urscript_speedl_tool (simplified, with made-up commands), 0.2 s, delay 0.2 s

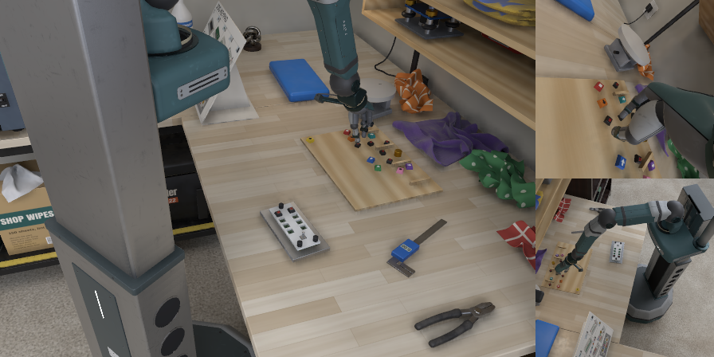R 283 710 1181, 11 99 -9, 62 0 79, 11, tips 15 29 124, 15 66 126, 6 44 74. Base. Camera 761, 1 59 81, 100 -2 0

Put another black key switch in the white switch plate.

speedl(in_tool([0.040, 0.017, 0.052, -0.03, -0.04, -0.11]), a=5)
rq_move(208)
set_thumb([0.000, -0.012, 0.000])
set_index([0.000, 0.010, 0.000])
set_middle([0.000, 0.000, 0.000])
set_base([0.000, 0.000, 0.00])
